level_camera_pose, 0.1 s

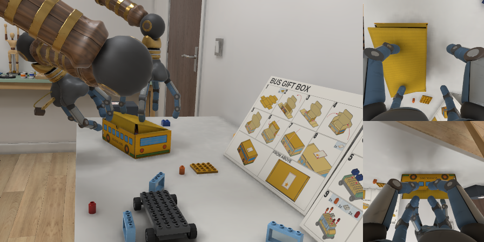R -239 259 1054, 53 76 38, 2 -46 89, 41, tips 0 -29 179, 30 0 179, 0 31 179, -30 0 179. L -96 253 1186, 0 100 0, 15 0 99, 162, tips 0 90 179, 90 -1 179, 2 -92 179, -89 0 179. Base. Camera 371, 1 23 97, 100 -6 0
R440565513553576538502454589041t500500500i500500500m500500500r500500500 L476563546500600500515500599162t500500500i500500500m500500500r500500500 B500500500

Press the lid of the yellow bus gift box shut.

R440565513553576538502454589040m501499499 L476564546500600500515500599162i501500500m499500500r501500500
